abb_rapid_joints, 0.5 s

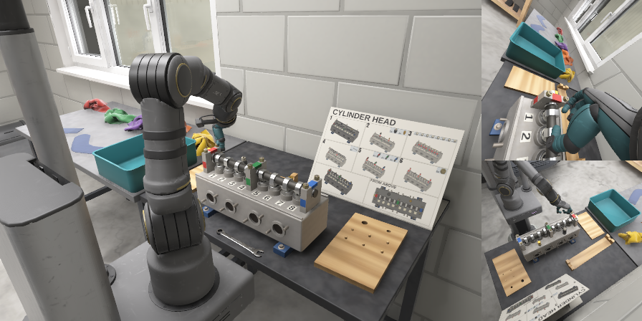R joints -60 3 -37 115 35 36 -55, 417 232 1005, -1 -1 -100, 57 82 -1, 16, tips 14 19 91, 14 59 91, 5 36 62. Torso joints 524. Base. Camera -247 -466 1433, 66 61 -44, 66 -75 -5
MoveAbsJ [-59.9,3.0,-36.5,114.5,35.3,35.8,-54.9], vmax, fine, tool0;
g_MoveTo 15.9;
Set_thumb [14.0,19.4,90.5];
Set_index [14.4,59.4,91.3];
Set_middle [4.7,36.4,62.0];
Set_torso [524.0];
Set_base [0.0,0.0,0.0];

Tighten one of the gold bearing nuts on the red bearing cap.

MoveAbsJ [-55.7,15.9,-30.8,101.8,49.1,48.2,-75.9], vmax, fine, tool0;
g_MoveTo 16.0;
Set_thumb [14.0,19.3,90.5];
Set_index [14.4,59.3,91.2];
Set_middle [4.7,36.4,62.1];
Set_base [0.0,-0.1,0.0];
